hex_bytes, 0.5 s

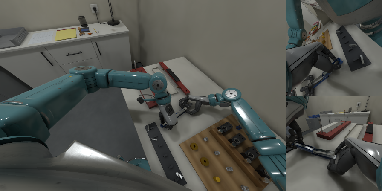R 231 492 257, -57 71 -42, -60 0 80, 9, tips 18 30 106, 18 63 108, 7 45 63. L 106 460 166, 0 100 0, -59 0 81, 4, tips 17 -34 124, 16 -60 125, 7 -45 62. Base. Camera 489, 0 80 60, 100 0 0

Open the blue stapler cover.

8168007DA800800800E487FD78083A7EA8A2845800800800805807808800800800F057ED8D78447DD72384B800800800800800800
